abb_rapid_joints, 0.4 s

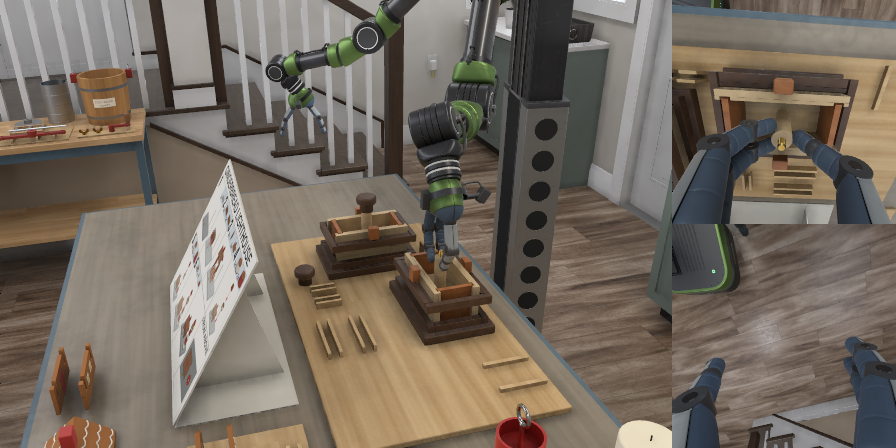R joints 18 38 39 -13 -115 -19, 569 -398 -15, 0 0 -100, 100 0 0, 126, tips 0 -75 146, 12 74 147, -12 74 147. L joints 68 30 77 -20 -71 -146, 288 809 124, 2 1 -100, -18 98 1, 15, tips 0 17 145, 12 -16 145, -12 -15 145. Torso joints 813. Base. Camera 480 1823 699, -1 -90 -44, -100 2 -4
T_ROB_R: MoveAbsJ [17.7,37.8,39.4,-12.5,-115.3,-19.1], vmax, fine, tool0;
T_ROB_R: g_MoveTo 126.1;
T_ROB_R: Set_thumb [0.0,-74.8,145.6];
T_ROB_R: Set_index [11.5,73.6,146.7];
T_ROB_R: Set_middle [-11.5,73.6,146.7];
T_ROB_L: MoveAbsJ [67.6,29.6,76.8,-20.4,-71.5,-146.4], vmax, fine, tool0;
T_ROB_L: g_MoveTo 15.5;
T_ROB_L: Set_thumb [0.0,16.9,144.7];
T_ROB_L: Set_index [11.5,-16.3,145.3];
T_ROB_L: Set_middle [-11.5,-14.9,145.4];
Set_torso [813.0];
Set_base [0.0,0.0,0.0];

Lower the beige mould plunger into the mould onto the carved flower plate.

T_ROB_R: MoveAbsJ [17.7,37.7,39.5,-12.5,-115.3,-19.1], vmax, fine, tool0;
T_ROB_L: MoveAbsJ [66.9,30.8,80.8,-20.3,-76.5,-147.8], vmax, fine, tool0;
T_ROB_L: g_MoveTo 51.9;
T_ROB_L: Set_thumb [0.0,35.3,145.7];
T_ROB_L: Set_index [11.5,-35.2,146.4];
T_ROB_L: Set_middle [-11.5,-34.2,146.4];
